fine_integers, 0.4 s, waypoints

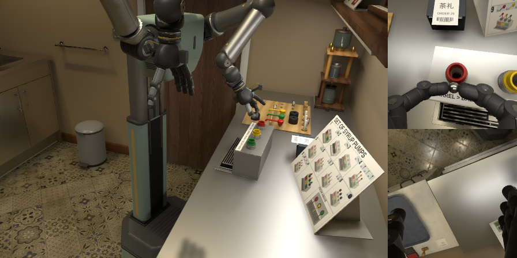R 449 -501 1320, 0 0 -100, 0 100 0, 126, tips 0 -75 145, 23 74 147, 0 74 147, -23 74 147. L 459 134 1045, 55 26 -79, 30 -95 -10, 10, tips 0 17 129, 23 -95 135, 0 -11 131, -23 -97 134. Base. Camera 974 -1141 1626, -51 74 -44, 82 58 3
44929,-50089,131977,-13,-31399,-35,12610,0,-7531,14509,2303,7363,14674,0,7363,14674,-2303,7363,14674,45922,13364,104472,-27822,-3805,-9074,1036,0,1658,12904,2303,-9480,13493,0,-1148,13069,-2303,-9740,13381,0,0,0

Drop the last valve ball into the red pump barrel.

44917,-50032,132004,-7,-31403,-23,12610,0,-7528,14510,2303,7360,14675,0,7360,14675,-2303,7360,14675,46384,13238,103910,-27836,-3671,-9249,660,0,1492,12828,2303,-9488,13484,0,-923,12945,-2303,-9846,13319,5,2,-2
